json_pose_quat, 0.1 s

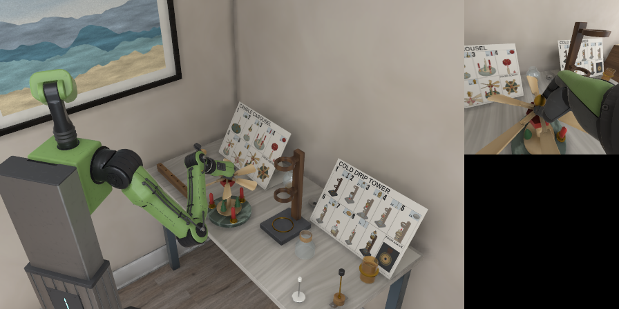R 511 -352 958, 51 13 -85, 32 -95 4, 2, tips 19 36 123, 16 61 124, 7 46 62, -10 43 56. Base. Camera -884 -889 2052, 78 28 -55, 31 -95 -4
{"arm": {"position": [0.511, -0.352, 0.958], "rotation": [0.025, -0.949, -0.160, -0.272], "gripper": 0.002, "thumb": [0.019, 0.036, 0.123], "index": [0.016, 0.061, 0.124], "middle": [0.007, 0.046, 0.062], "ring": [-0.010, 0.043, 0.056]}, "base": [0.000, 0.000, 0.000]}

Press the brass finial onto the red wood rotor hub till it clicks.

{"arm": {"position": [0.512, -0.351, 0.961], "rotation": [0.026, -0.949, -0.159, -0.270], "gripper": 0.000, "thumb": [0.021, 0.069, 0.105], "index": [0.022, 0.027, 0.106]}}
